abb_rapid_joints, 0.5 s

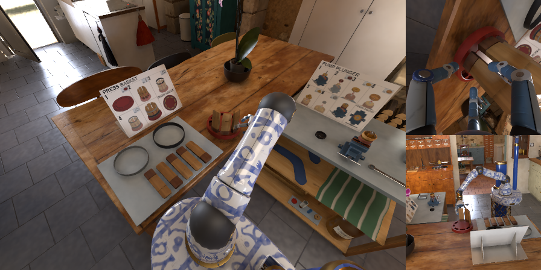R joints 80 58 -1 81 61 53 -126, 323 -535 872, 70 1 -71, 71 1 70, 63, tips 0 -39 147, 34 20 147, -34 20 147. Torso joints 565. Base. Camera -5 96 1586, 46 -46 -76, -70 -71 0
MoveAbsJ [80.1,58.2,-1.0,80.8,61.3,53.3,-125.8], vmax, fine, tool0;
g_MoveTo 63.1;
Set_thumb [0.0,-39.3,146.5];
Set_index [34.2,19.9,146.6];
Set_middle [-34.3,20.3,146.6];
Set_torso [564.6];
Set_base [0.0,0.0,0.0];

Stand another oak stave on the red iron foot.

MoveAbsJ [66.6,40.9,-8.7,106.9,54.9,39.0,-119.8], vmax, fine, tool0;
g_MoveTo 63.5;
Set_thumb [0.0,-38.6,146.9];
Set_index [34.2,19.7,146.7];
Set_middle [-34.4,21.0,146.4];
